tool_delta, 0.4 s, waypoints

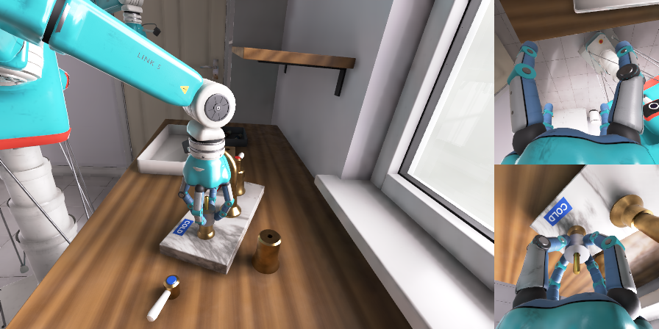R -55 296 380, 0 100 0, 98 0 -19, 30, tips 0 -21 123, 22 0 123, 0 22 124, -21 0 123. L -425 80 1017, 0 100 0, 67 0 -74, 126, tips 0 73 123, 73 0 123, 0 -73 123, -73 0 123. Base. Camera 379, 4 44 90, 100 -9 0

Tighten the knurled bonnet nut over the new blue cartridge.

R500501499499500453512t500493499i507500499m500508499r492500499 L500500500 B500500500
